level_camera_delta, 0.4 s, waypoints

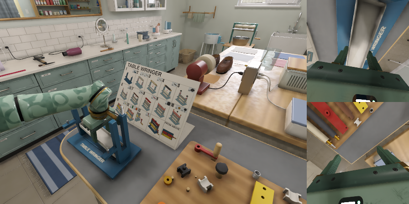R 516 232 241, 0 100 -1, -36 1 93, 110. L -214 450 442, -15 98 10, -59 -1 -81, 55. Base. Head 8 33. Camera 520, 0 55 84, 100 0 0

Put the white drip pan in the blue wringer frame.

R500500500 L498521501489500484490
